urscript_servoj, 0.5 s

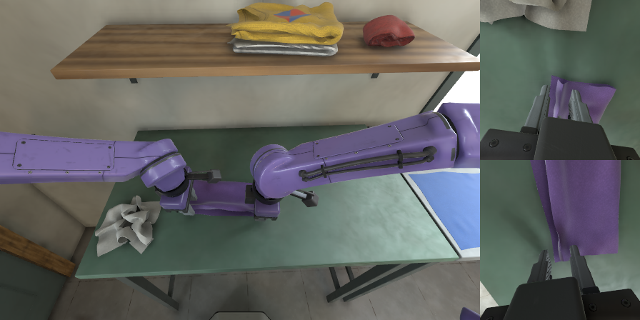R joints 130 27 57 125 -57 -69 18, 396 -53 29, 17 4 -98, 98 -5 17, 30. L joints 132 44 51 129 81 72 -39, 413 133 28, 16 -6 -98, 98 -5 17, 30. Torso joints 604. Base. Head 0 48. Camera 129 0 518, 67 0 -74, 0 -100 0
servoj([2.2626, 0.4754, 0.9977, 2.1774, -1.0031, -1.2036, 0.3194]) # right
rq_move(174) # right
servoj([2.3008, 0.7665, 0.8842, 2.2486, 1.4057, 1.2479, -0.6738]) # left
rq_move(174) # left
set_torso([0.604])
set_base([0.000, 0.000, 0.0000])
set_head([-0.0005, 0.8366])

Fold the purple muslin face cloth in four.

servoj([2.3127, 0.5118, 1.0448, 2.1887, -0.9140, -1.2698, 0.3102]) # right
servoj([2.3665, 0.7857, 0.9155, 2.2563, 1.4553, 1.3106, -0.7270]) # left
set_torso([0.605])
set_base([0.000, 0.000, 0.0003])
